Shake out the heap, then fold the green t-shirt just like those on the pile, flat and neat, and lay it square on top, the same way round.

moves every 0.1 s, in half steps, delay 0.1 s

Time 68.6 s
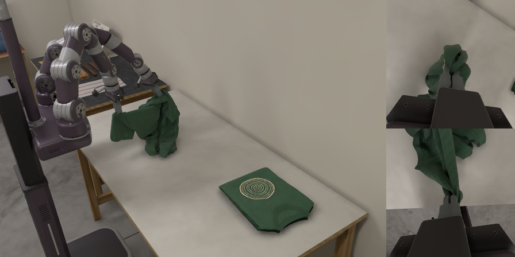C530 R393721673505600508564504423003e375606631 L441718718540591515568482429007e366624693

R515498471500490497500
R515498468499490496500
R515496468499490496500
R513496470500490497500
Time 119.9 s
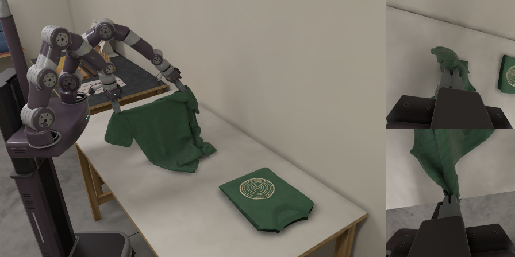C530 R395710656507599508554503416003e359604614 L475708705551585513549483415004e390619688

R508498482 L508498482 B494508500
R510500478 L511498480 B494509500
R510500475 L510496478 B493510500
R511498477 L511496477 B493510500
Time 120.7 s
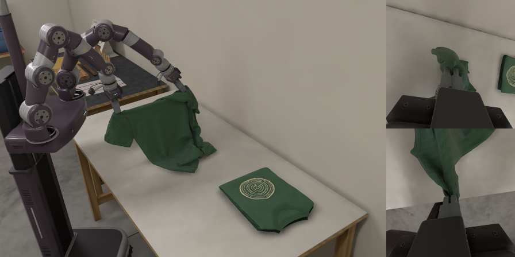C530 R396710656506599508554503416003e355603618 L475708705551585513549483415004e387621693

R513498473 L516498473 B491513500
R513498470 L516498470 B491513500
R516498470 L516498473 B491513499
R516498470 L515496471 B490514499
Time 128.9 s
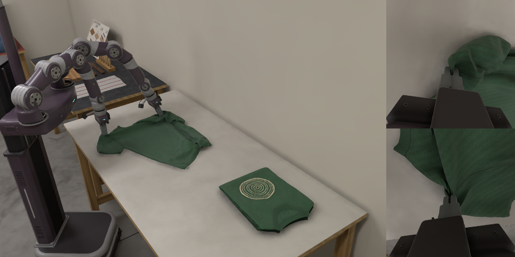C530 R354778719500600500554500416003e342655697 L434776769532594512553493415004e380663750

hold
hold
R497510500 L497508500
R496520501 L496518501
R496524501 L494522502
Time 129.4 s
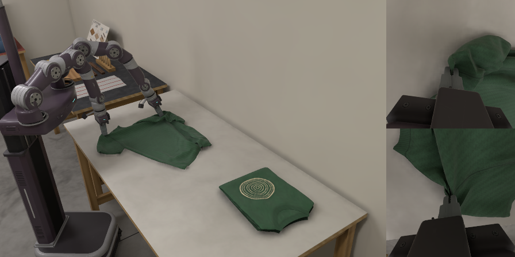C530 R354779719500600500554500416003e342657698 L433778769532594512553493415004e380665750

R497522503500500500512 L497522503500500500510
R497514500 L498512501
hold
hold
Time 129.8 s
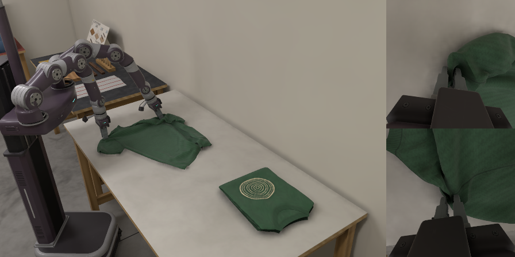C530 R354783720500600500554500416015e342660699 L433781770532594512553493415014e380668750

R497498497500500500515 L497498497500500500515
L497498497
hold
hold
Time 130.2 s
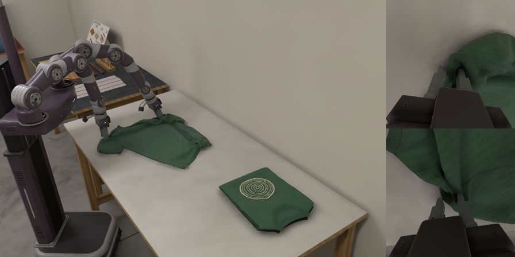C530 R354783720500600500554500416030e342660699 L433782770532594512553493415029e380668750

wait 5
L499498496
hold
hold
hold
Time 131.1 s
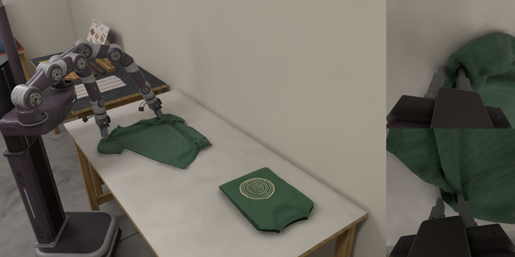C530 R354783720500600500554500416030e342660699 L433782769532594512553493415029e380668750

R497466500 L494464500
R496436501 L491434502
R499424498500502497500 L492420499500502500500
R503426492502504496503 L490422495501504502503
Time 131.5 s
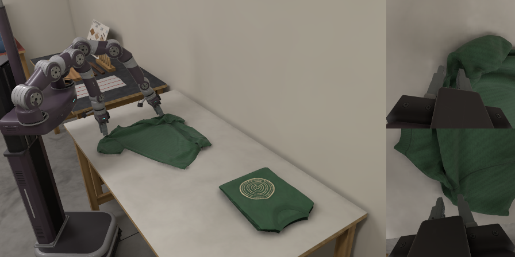C530 R354773720500600500553500415030e341650697 L432771770532594512552493415029e378658750

R517432480502506496500 L492430494501506504500
R531442465500506494500 L492438491500506506500
R541450456500506494500 L495446491501506504500
R543456452502506496500 L495452491501506504500
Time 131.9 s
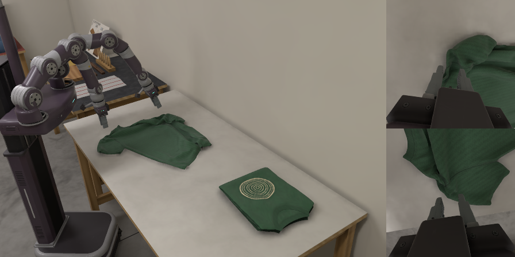C530 R360760714504600502550499413033e342638689 L431757769530595511549495413032e375646749

R544462451500506497500 L494458490
R546466449499504496503 L494462490500504503503
R547468448499504496500 L492466491500504503500
R547470448500504494500 L492466491500504503500
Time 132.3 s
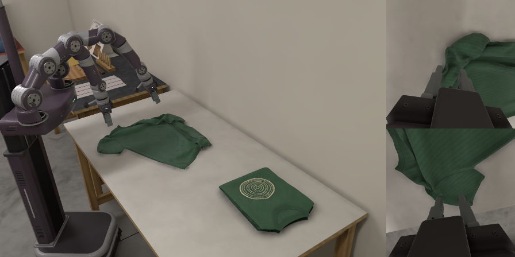C530 R372752702507600502546499411036e348631680 L429748767528595510546496411035e373640747

R550470448502504496500 L494468490500504503500
R549472447500504497500 L494470490500504503500
R549474447500504497500 L494472490
R549476444499502496500 L495470491501502502503
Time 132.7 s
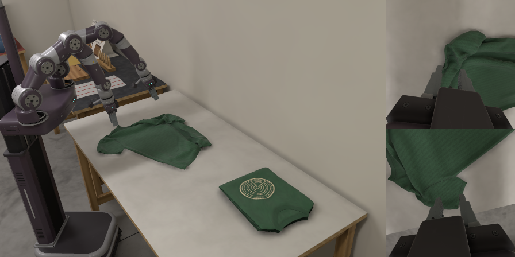C530 R381746692509600503544499410036e352626671 L428743765527596509544497410035e370635746

R550476445499504496500 L494472490500504503500
R549476447500504497503 L494472490500504503500
R549476447500502497500 L494474490
R550476445500502497500 L495474491501502502500
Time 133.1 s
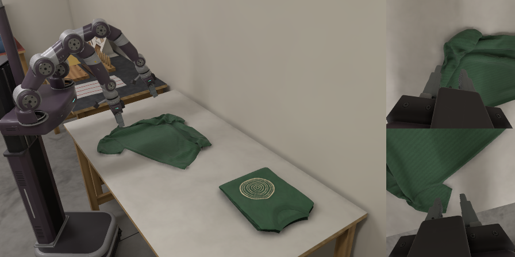C530 R392742680511599503542499409039e356623661 L427737763525596509542498409038e368630744

R549478444500504497500 L495476491
R549478444499504496500 L494476490500504503500
R549478447 L494476490
R549480447500502497500 L494476490501502502500
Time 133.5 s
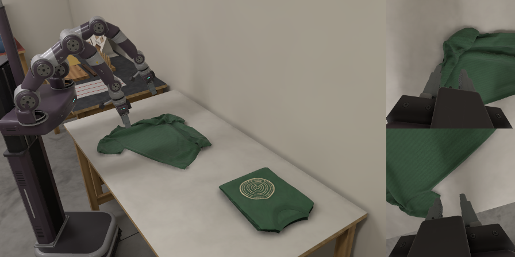C530 R403737669513599503540498408039e360622653 L427733761524597509540498408038e366627742

R549480444500504497500 L495476488501502502500
R546480446 L496478490
R528488468 L496486493498502501500
R506496489
